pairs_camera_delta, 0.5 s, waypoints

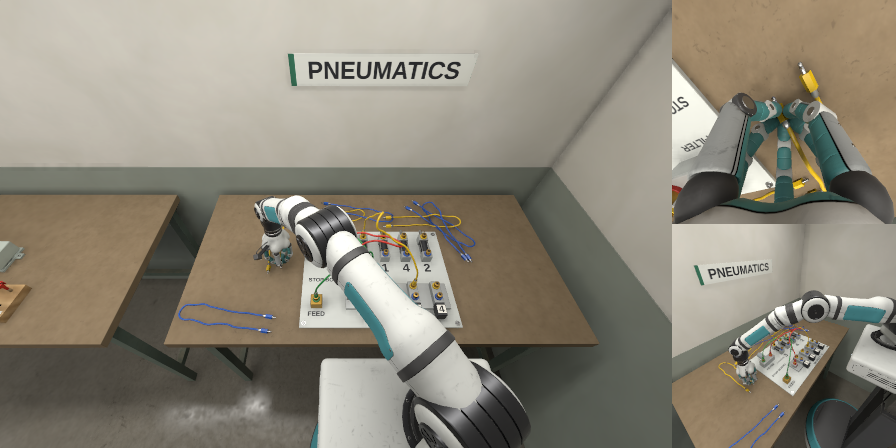R -212 135 1064, 2 73 69, -15 -68 72, 11, tips 0 -18 145, 12 -5 147, 8 9 146, -6 9 145, -13 -5 148. Base. Camera 933, 0 -64 -77

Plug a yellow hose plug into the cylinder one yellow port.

position x=+0 y=+0 z=+0 rotation rx=+0.1 ry=-0.1 rz=+0.1 grip=+40 thumb thumb_x=+0 thumb_y=-15 thumb_z=+2 index index_x=+19 index_y=-5 index_z=-1 middle middle_x=+11 middle_y=+17 middle_z=+0 ring ring_x=-14 ring_y=+18 ring_z=+2 little little_x=-19 little_y=-5 little_z=-1 | base forward=+0 left=+0 turn_left=+0.0
